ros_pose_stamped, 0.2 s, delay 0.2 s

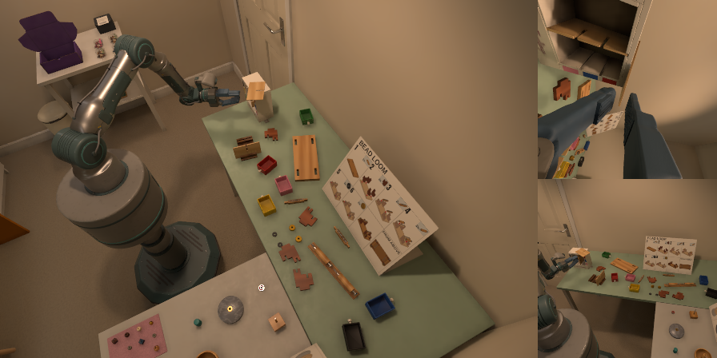R 705 -84 191, 55 -84 1, 0 1 100, 20. Base. Camera -55 -995 1164, 39 41 -82, 61 -78 -10
pose: {position: {x: 0.7047, y: -0.0842, z: 0.1908}, orientation: {x: 0.675, y: 0.202, z: 0.201, w: 0.680}}
gripper: {position: 0.0200}
base: {forward: 0.0000, left: 0.0000, turn_left: 0.000}

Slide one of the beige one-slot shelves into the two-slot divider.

pose: {position: {x: 0.7056, y: -0.0871, z: 0.1904}, orientation: {x: 0.675, y: 0.202, z: 0.201, w: 0.680}}
